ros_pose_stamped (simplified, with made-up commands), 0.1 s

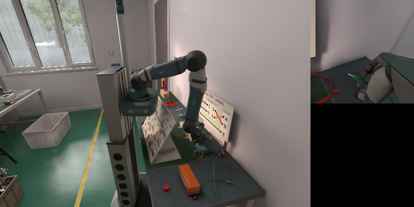R 509 -159 863, 38 18 -91, 66 -74 13, 0, tips 18 36 106, 19 57 107, 6 46 63. Base. Camera 234 -839 1491, -10 91 -40, 100 9 -4
pose: {position: {x: 0.5087, y: -0.1589, z: 0.8633}, orientation: {x: -0.907, y: -0.363, z: -0.214, w: 0.013}}
gripper: {position: 0.0002}
thumb: {thumb_x: 0.0181, thumb_y: 0.0360, thumb_z: 0.1059}
index: {index_x: 0.0187, index_y: 0.0568, index_z: 0.1072}
middle: {middle_x: 0.0065, middle_y: 0.0455, middle_z: 0.0630}
base: {forward: 0.0000, left: 0.0000, turn_left: 0.000}

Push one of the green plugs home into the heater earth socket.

pose: {position: {x: 0.4932, y: -0.1527, z: 0.8802}, orientation: {x: -0.871, y: -0.476, z: -0.115, w: -0.026}}
gripper: {position: 0.0005}
thumb: {thumb_x: 0.0184, thumb_y: 0.0405, thumb_z: 0.1039}
index: {index_x: 0.0197, index_y: 0.0518, index_z: 0.1042}
middle: {middle_x: 0.0065, middle_y: 0.0456, middle_z: 0.0630}
base: {forward: 0.0001, left: 0.0000, turn_left: 0.000}
